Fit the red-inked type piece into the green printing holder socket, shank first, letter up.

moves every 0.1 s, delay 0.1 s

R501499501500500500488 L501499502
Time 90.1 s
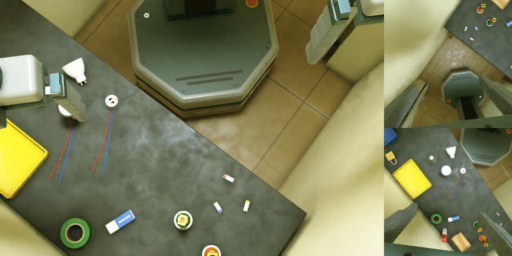C577 R441654286500600500599500514128e369599329 L555633306500600500401500486128e612526356

R509500501499502499500
R521502499499506498489
R536508497497515494500
R546514495496526488488
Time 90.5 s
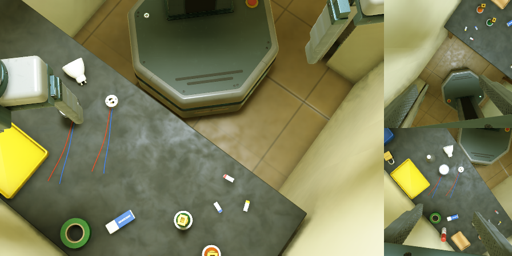C577 R444655286501600499599499510105e370600328 L554633306500600500401500486128e612526356

R551521495495535483500
R551526495496540479488 L501500501
R551531496497542477500
R550536496499542476488e499529503
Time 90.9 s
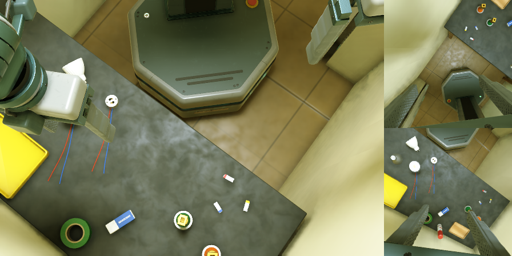C577 R459662283516598491595482476081e372604326 L555633306500600500401500486128e612526356

R550541496502542475500
R550545495504541473489
R550548495506540472500
R549551496507539471488
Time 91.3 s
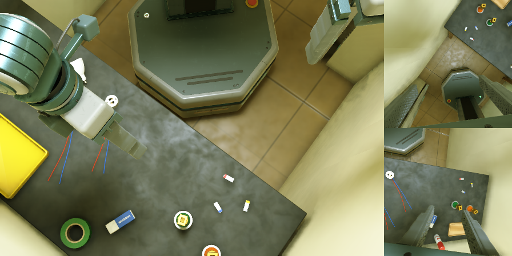C577 R472673282532593482573464442058e372614326 L555633306500600500401500486128e612526356

R548553496509537470500
R547554497511536469497
R545555497513535468500
R544556497514534467500
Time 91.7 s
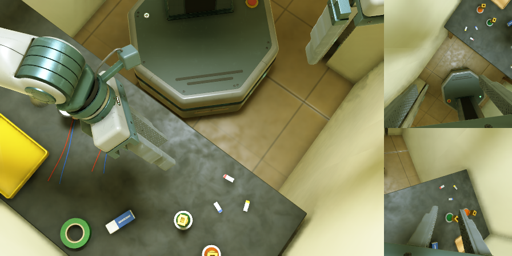C577 R489691279552580472524454414043e374630329 L555633306500600500401500486128e612526356

R541557497516532467500e516572527
R539557497517530466500e520575532
R537556497519528466500e524574536
R535557497520526466500e529575540
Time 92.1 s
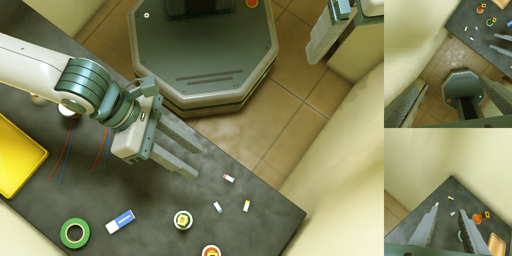C577 R500706278566567465484467407043e379652336 L555633306500600500401500486128e612526356

R532554497517521470500e531566537
R527549498513516478500e531552528
R521539498507510486500e527536517
R515529499e521523509
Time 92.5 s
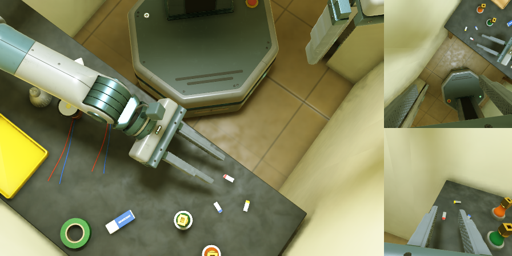C577 R512725276576549459454497411043e388672346 L555633306500600500401500486128e612526356

R509518499e514513504
Re508507501
hold
hold
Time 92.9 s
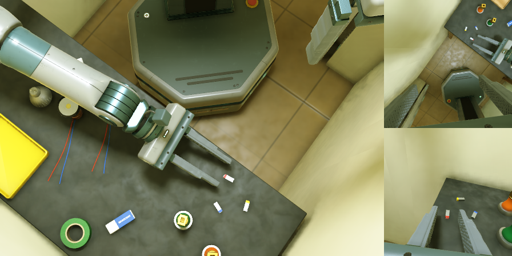C577 R515731276577547457451500413043e393678349 L555633305500600500401500486128e612526356

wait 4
R501498502
hold
hold
hold
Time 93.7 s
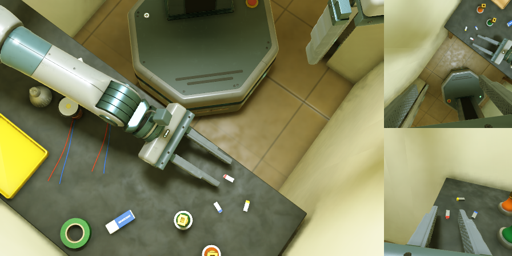C577 R515731276577547457451500413043e393678349 L555633306500600500401500486128e612526356

R500499501500500500491
R501500501
R502502500500500500490
R503504500
R503505499500499500493
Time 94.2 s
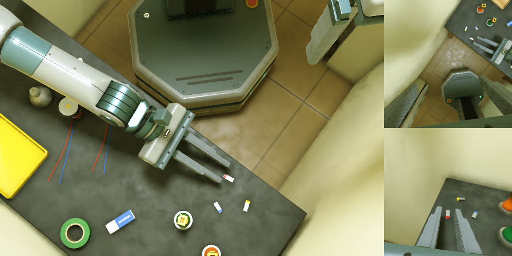C577 R515731276577547457451500413026e393678349 L555633306500600500401500486128e612526356

R503506499
R503505498
R504505499
R504505499
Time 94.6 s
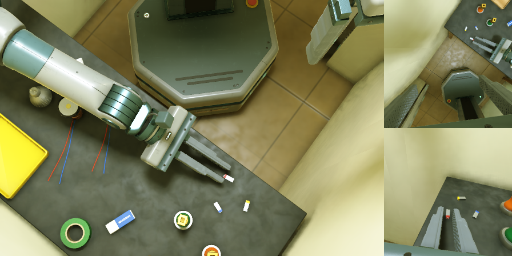C577 R516733275577547458452500412020e394678347 L555633306500600500401500486128e612526356

R504505499
R504505498
R505505498
R505505498
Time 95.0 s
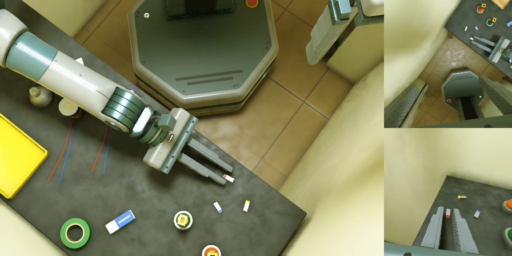C577 R517735274578547458452500412020e396679347 L555633306500600500401500486128e612526356

R505506499
R500499501
hold
hold
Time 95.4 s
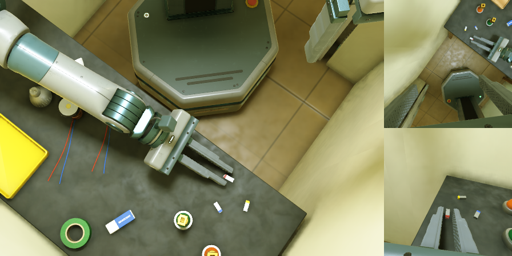C577 R517735274578546458452500412020e397679346 L554633306500600500401500486128e611526356

L501499501
hold
hold
R501499502500500500481
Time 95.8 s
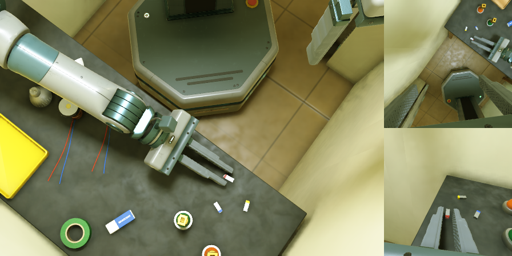C577 R517735274578547458452500412020e396679346 L555633305500600500401500486128e612526356

hold
hold
hold
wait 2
R500489501
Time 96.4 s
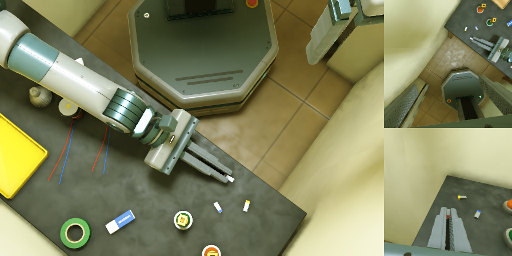C577 R517735274578547458452500412008e396679346 L555633306500600500401500486128e612526356

R499478500501500500500
R496462497506503498500
R494451495513507496500
R492451493523512494500e491488493
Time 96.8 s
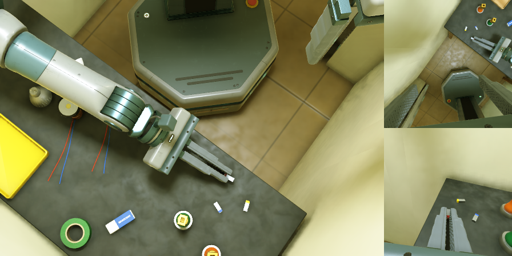C577 R517730274577547458452501413008e395678346 L555633306500600500401500486128e612526356

R491457492530517492500e496491492
R490465492535520491500
R490471492537522491500
R490477492535522491500
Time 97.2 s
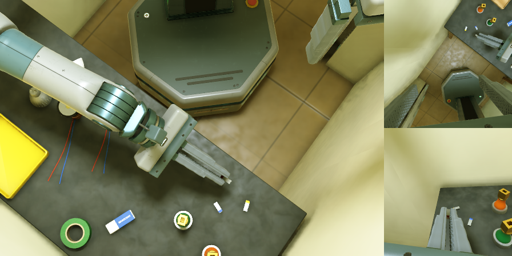C577 R515718272575552460442524422008e393675345 L555633306500600500401500486128e612526356

R491482493530520493500
R492487494524516495500
R494490496517512496500
R496494497510507498500
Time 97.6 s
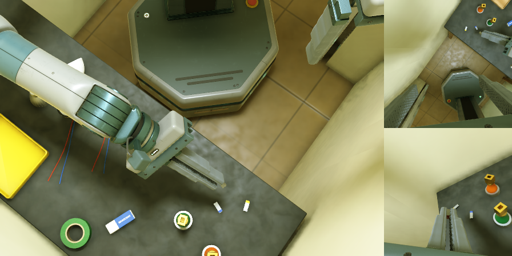C577 R511711269572559463431554452008e394675344 L555633306500600500401500486128e612526356

hold
hold
hold
hold
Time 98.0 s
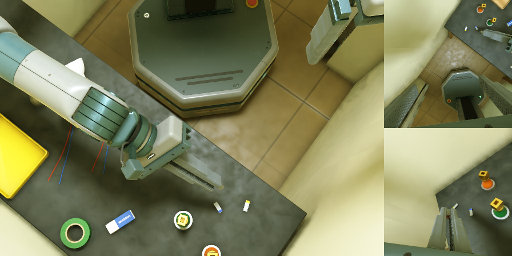C577 R510709268571561464429561464008e395675343 L555633306500600500401500486128e612526356

R498496499507506498500
R495493496515512497500
R490489491526520495500e508498491
R486488488534527494500e511496487
R484488485539532493500e513496485
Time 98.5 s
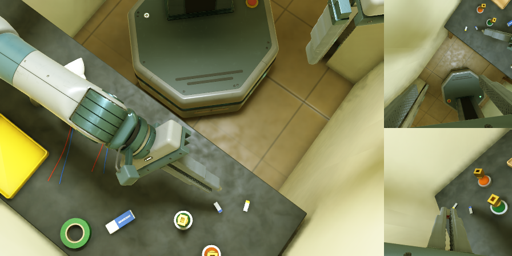C577 R509708266569563465428566479008e396675342 L555633306500600500401500486128e612526356

R483490485541535493500
R482492484541537494500
R482495485540538495500
R483497485539539496500
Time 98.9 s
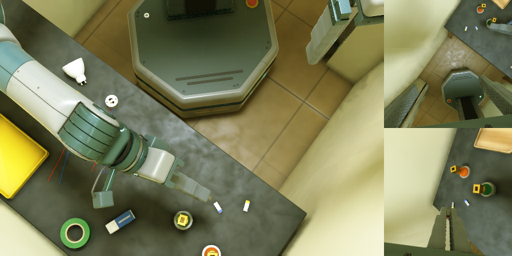C577 R503705261563572471437570533008e400674338 L555633306500600500401500486128e612526356

R483500486538540497500
R484502486537542497500
R485504487536543498500
R487507489534544499500
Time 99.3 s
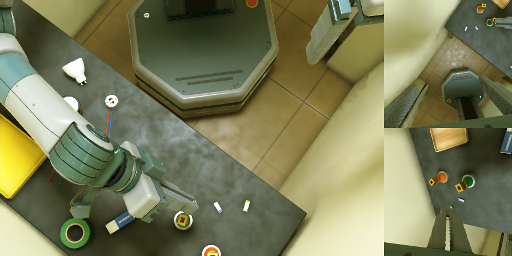C577 R498705257556579477465548580008e406674333 L555633306500600500401500486128e612526356

R488508490533543500500
R490510492529539501500
R491511493524533501500
R493513495516524501500
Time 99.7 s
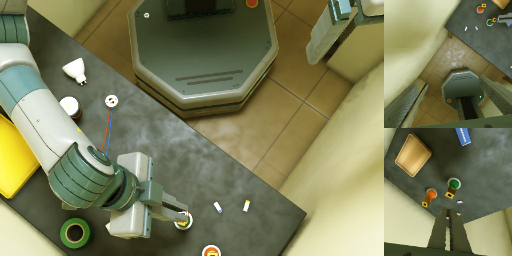C577 R494707253549586483508515599008e412674330 L555633306500600500401500486128e612526356

R495512497510515501500
R497509499
R499506500
hold
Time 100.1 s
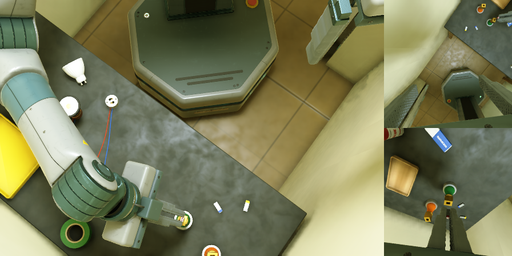C577 R492711252545588486528501596008e416675329 L555633306500600500401500486128e612526356

R500501501500501500500
hold
R500499501
hold
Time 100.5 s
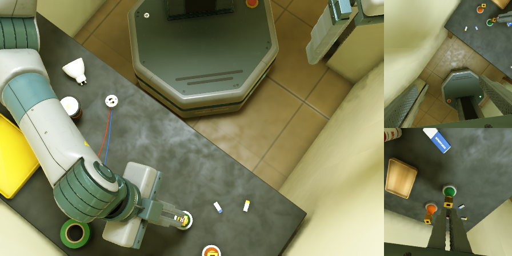C577 R492713251544589486530500596008e416675329 L555633306500600500401500486128e612526356

hold
R500500501
R500502500
R500505500
R500506501
R501507501
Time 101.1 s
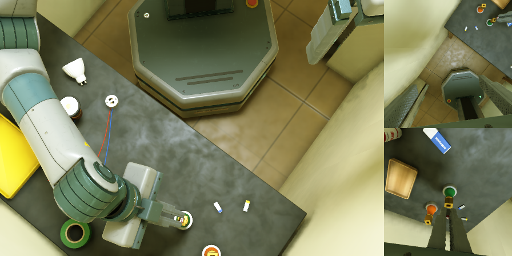C577 R492713251544589486530500595008e416675329 L555633306500600500401500486128e612526356

R501506502
R501506501
R500504501
R500503501
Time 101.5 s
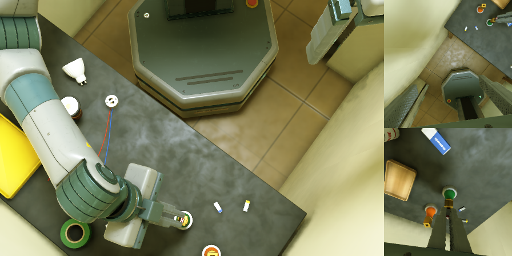C577 R492716251544589486530500595008e416676330 L555633306500600500401500486128e612526356

hold
R500502501
hold
R500503501
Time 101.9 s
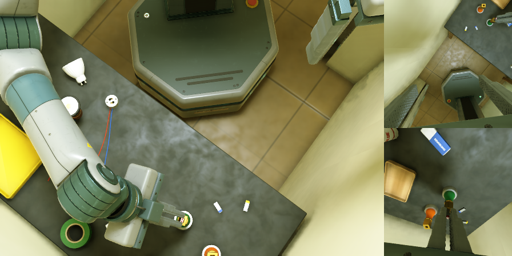C577 R492717251544589486530500595008e417676330 L555633306500600500401500486128e612526356

R500503501
R500505501
R500505501
R500506501499500500500
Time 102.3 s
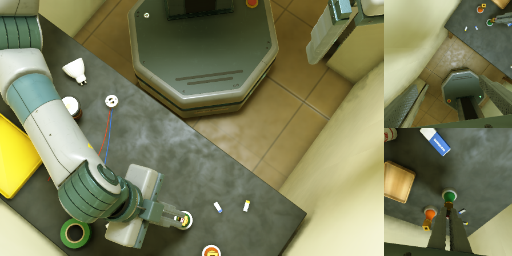C577 R492718251544589486530500595008e417677330 L555633306500600500401500486128e612526356

R500506501
R500506501
R500505501
R500505501
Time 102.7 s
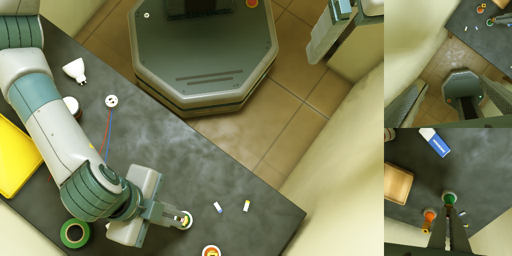C577 R492720251544588486530500596008e417678331 L555633306500600500401500486128e612526356

hold
R500499501
hold
hold
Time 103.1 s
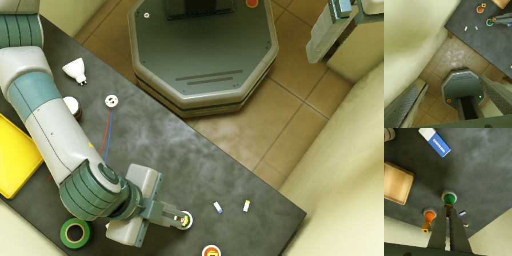C577 R492720251545588485530501596008e417678331 L555633306500600500401500486128e612526356

hold
hold
hold
R500499501500500500518
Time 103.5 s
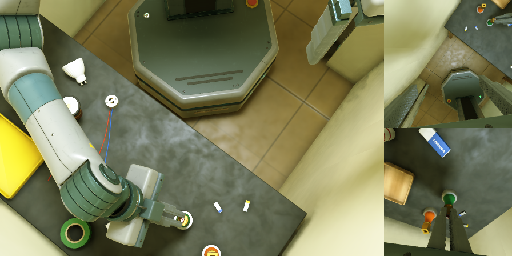C577 R492720251544588486530500596008e417678331 L555633306500600500401500486128e612526356

hold
hold
hold
R500498501
R499494502
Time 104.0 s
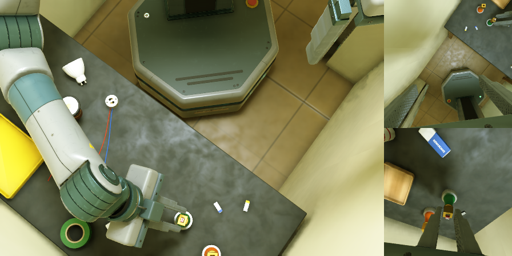C577 R492720251544588486530500596026e417678331 L555633306500600500401500486128e612526356

R496486502500500500513
R490473504
R484462505500500500526
R481458507
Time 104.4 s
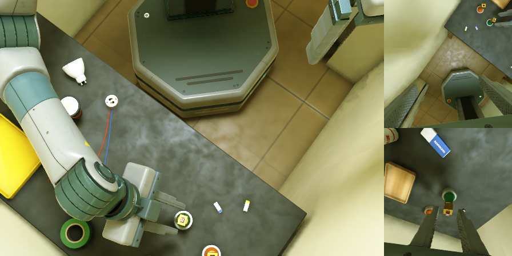C577 R490716252544588486530500595052e416677331 L555633306500600500401500486128e612526356

R481461507
R485468506
R488476504
R494484503
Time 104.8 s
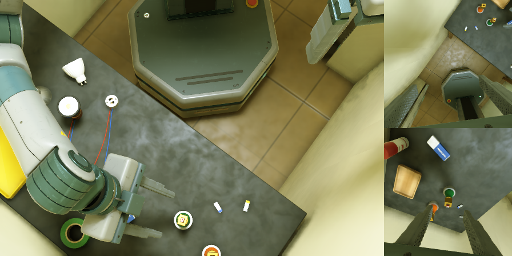C577 R485704253544588486530501595064e410673330 L555633306500600500401500486128e612526356

hold
hold
hold
hold
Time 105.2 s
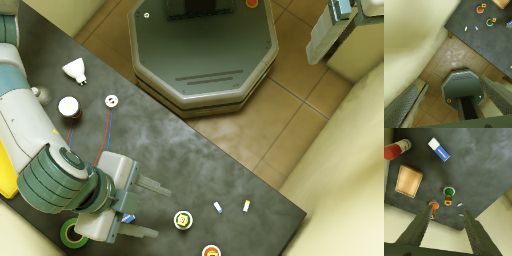C577 R484702254545588486530500596064e408672329 L555633306500600500401500486128e612526356

hold
hold
R500499501
hold
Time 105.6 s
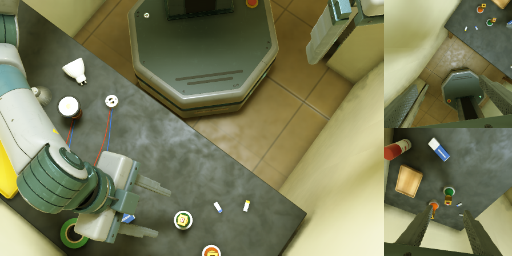C577 R484702254545588486530500596064e408672329 L555633306500600500401500486128e612526356

hold
hold
hold
hold
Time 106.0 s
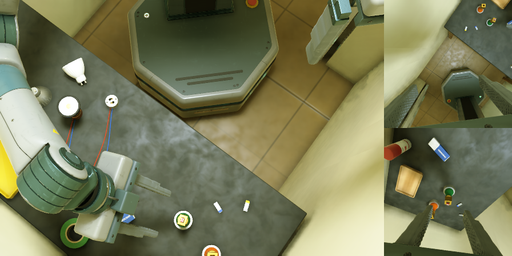C577 R484702254545588486530500596064e408672329 L555633306500600500401500486128e612526356

done
